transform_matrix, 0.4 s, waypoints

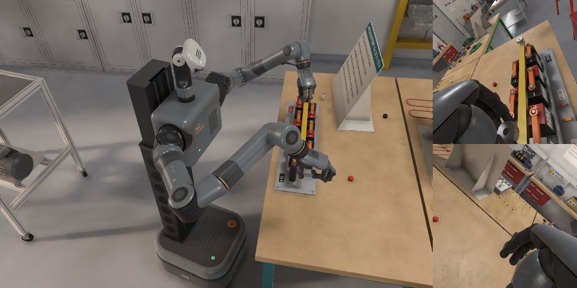R 591 -108 301, 0 1 -100, 94 35 0, 60, tips 17 9 123, 27 85 125, 6 85 125, -13 40 66. L 396 439 195, 1 -1 -100, -67 74 -1, 23, tips 17 -26 123, 25 -66 124, 6 -65 125, -13 -42 56. Base. Camera 731 -947 1229, -37 63 -68, 89 45 -7
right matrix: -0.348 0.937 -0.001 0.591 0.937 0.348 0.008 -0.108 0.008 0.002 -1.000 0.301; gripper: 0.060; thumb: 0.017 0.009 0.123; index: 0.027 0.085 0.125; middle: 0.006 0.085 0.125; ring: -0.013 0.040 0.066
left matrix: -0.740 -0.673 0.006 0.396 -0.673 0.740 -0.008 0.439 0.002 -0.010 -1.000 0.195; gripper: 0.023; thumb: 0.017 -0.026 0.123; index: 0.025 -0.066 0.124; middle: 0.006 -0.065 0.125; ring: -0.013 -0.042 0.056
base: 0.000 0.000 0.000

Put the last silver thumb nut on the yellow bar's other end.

right matrix: -0.348 0.937 -0.001 0.592 0.937 0.348 0.007 -0.108 0.007 0.002 -1.000 0.301; index: 0.027 0.084 0.125; ring: -0.013 0.040 0.067
left matrix: -0.391 -0.920 0.001 0.374 -0.920 0.391 0.000 0.581 0.000 -0.001 -1.000 0.163; gripper: 0.008; thumb: 0.019 -0.044 0.118; index: 0.024 -0.058 0.122; middle: 0.006 -0.055 0.121; ring: -0.013 -0.042 0.057
